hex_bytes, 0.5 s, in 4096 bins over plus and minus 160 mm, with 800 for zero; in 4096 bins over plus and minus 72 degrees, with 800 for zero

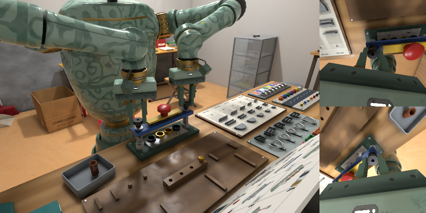R -71 284 518, 0 100 1, -99 0 -15, 27. L 85 285 636, 0 100 -1, -95 0 -31, 28. Base. Camera 1199, -1 43 90, 100 2 0

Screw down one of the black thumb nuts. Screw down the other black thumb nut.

8027FB8037F9802E81FFF7FE8068028037FCE7DFFF800800800
